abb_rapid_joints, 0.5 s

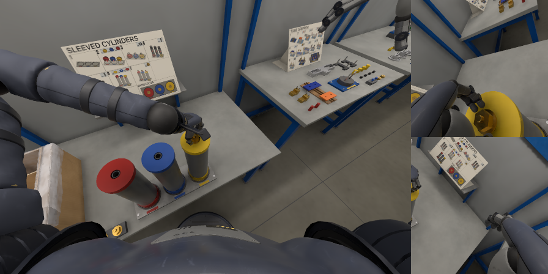R joints 129 67 -96 85 -62 87 160, 502 -359 1369, -1 0 -100, 71 70 -1, 96, tips 15 -32 111, 21 124 112, 4 125 112, -12 126 109, -30 121 88. L joints 108 33 -117 131 51 -60 88, 428 43 1072, -1 0 -100, -90 43 1, 42, tips 15 -18 124, 23 -75 125, 6 -76 125, -10 -40 66, -22 -39 59. Torso joints 805. Base. Head 0 55. Camera 122 1 1506, 57 0 -82, 0 -100 0
T_ROB_R: MoveAbsJ [129.3,66.5,-95.9,84.5,-62.2,87.1,160.0], vmax, fine, tool0;
T_ROB_R: g_MoveTo 96.0;
T_ROB_R: Set_thumb [15.4,-32.1,110.9];
T_ROB_R: Set_index [21.3,124.5,111.8];
T_ROB_R: Set_middle [3.5,124.8,112.2];
T_ROB_R: Set_ring [-12.0,126.3,109.1];
T_ROB_R: Set_little [-29.5,121.4,87.8];
T_ROB_L: MoveAbsJ [108.3,32.5,-117.0,131.4,50.5,-59.7,88.0], vmax, fine, tool0;
T_ROB_L: g_MoveTo 42.5;
T_ROB_L: Set_thumb [14.9,-17.9,124.1];
T_ROB_L: Set_index [23.4,-75.0,125.1];
T_ROB_L: Set_middle [5.9,-75.7,125.0];
T_ROB_L: Set_ring [-10.0,-39.8,65.9];
T_ROB_L: Set_little [-21.6,-38.9,59.5];
Set_torso [805.2];
Set_base [0.0,0.0,0.0];
Set_head [-0.1,55.0];

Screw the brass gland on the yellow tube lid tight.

T_ROB_R: MoveAbsJ [129.3,66.6,-95.9,84.8,-62.2,87.0,160.2], vmax, fine, tool0;
T_ROB_R: Set_thumb [15.3,-32.2,110.9];
T_ROB_R: Set_middle [3.6,124.9,112.2];
T_ROB_R: Set_ring [-12.0,126.3,109.2];
T_ROB_R: Set_little [-29.5,121.6,87.8];
T_ROB_L: MoveAbsJ [103.5,16.4,-109.7,124.5,64.5,-94.8,133.7], vmax, fine, tool0;
T_ROB_L: Set_thumb [15.0,-17.7,124.1];
T_ROB_L: Set_index [23.5,-74.9,125.1];
T_ROB_L: Set_middle [5.8,-76.0,125.1];
T_ROB_L: Set_ring [-10.1,-40.7,64.9];
T_ROB_L: Set_little [-21.4,-38.8,59.5];
